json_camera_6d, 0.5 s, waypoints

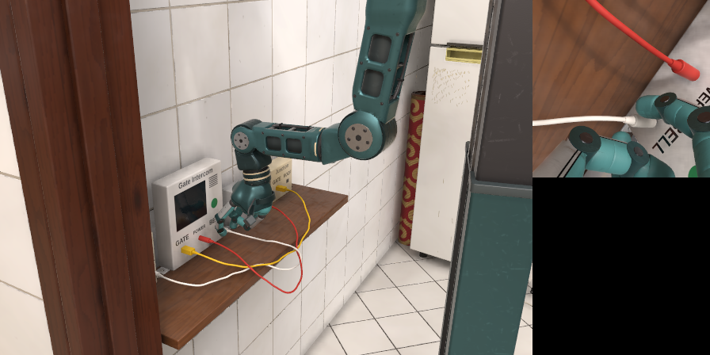R -77 124 1245, -42 72 55, -75 -62 24, 35, tips 0 30 107, 20 12 152, -21 12 152. Base. Camera 611, -1 -93 -36
{"arm": {"position": [-0.077, 0.124, 1.245], "rotation": [-0.515, 0.315, -0.797, -0.749, -0.617, 0.240], "gripper": 0.035, "thumb": [0.000, 0.030, 0.107], "index": [0.020, 0.012, 0.152], "middle": [-0.021, 0.012, 0.152]}, "base": [0.000, 0.000, 0.000]}

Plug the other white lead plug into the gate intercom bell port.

{"arm": {"position": [-0.078, 0.124, 1.246], "rotation": [-0.516, 0.314, -0.797, -0.747, -0.620, 0.239], "gripper": 0.012, "thumb": [0.000, 0.029, 0.106], "index": [0.001, 0.001, 0.142], "middle": [-0.002, 0.001, 0.143]}, "base": [0.000, 0.000, 0.001]}
